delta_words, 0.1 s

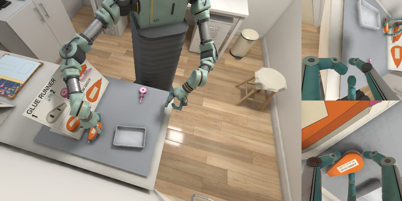R -294 822 279, 0 100 0, 98 0 22, 66, tips 0 -40 147, 36 21 147, -36 21 147. L 121 770 396, -61 74 -28, -67 -67 -31, 9, tips 0 0 147, 16 -9 108, -16 -9 108. Base. Camera 859, 3 87 48, 100 -3 0

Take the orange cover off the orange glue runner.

R right 0 close 9t500505500i496497500m504497500 L right 0 close 1t500500500i500500501m500500500 B500500500
